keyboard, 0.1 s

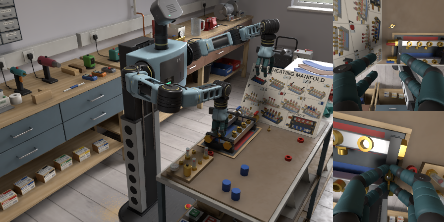R 229 792 1307, 3 100 -1, -42 0 -91, 0, tips 19 -5 130, 19 8 130, -19 7 130, -19 -7 130. L 463 579 1517, 0 100 0, -60 0 -80, 41, tips 19 28 131, 19 -28 131, -19 -28 131, -19 28 131. Base. Camera 889, -1 46 89, 100 2 0

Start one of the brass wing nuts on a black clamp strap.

R> e12
